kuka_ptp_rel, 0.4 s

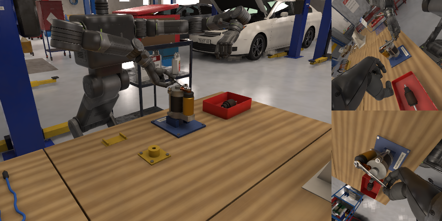R joints 97 27 -107 124 -130 48 48, 407 77 1010, 45 87 -21, 3 -25 -97, 0, tips 15 44 123, 23 60 125, 5 57 125, -11 43 56, -22 42 51. L joints 91 49 -76 62 120 -94 -75, 520 313 1073, 0 0 -100, 5 100 0, 15, tips 17 -26 107, 17 -68 108, 6 -43 74, -10 -40 66, -21 -39 60. Torso joints 324. Base. Camera 1147 -740 1312, -64 66 -39, 72 69 -2

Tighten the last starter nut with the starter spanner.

R: PTP_REL {A1 -0.32, A2 -4.70, A3 1.14, A4 -1.40, A5 -1.91, A6 6.19, A7 8.17}
L: PTP_REL {A1 0.10, A2 -0.01, A3 0.02, A4 0.02, A5 0.00, A6 -0.06, A7 0.09}
L: GRIP(15.2)
